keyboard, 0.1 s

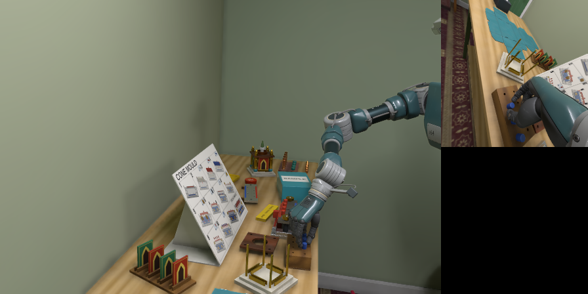R 269 554 1103, 0 100 0, -83 0 -56, 9, tips 15 30 124, 15 64 125, 7 44 68, -10 40 60, -22 40 54. Base. Camera 617, 1 24 97, 100 -3 0

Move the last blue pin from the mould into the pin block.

> r13 w5 z2 little 0 0 1
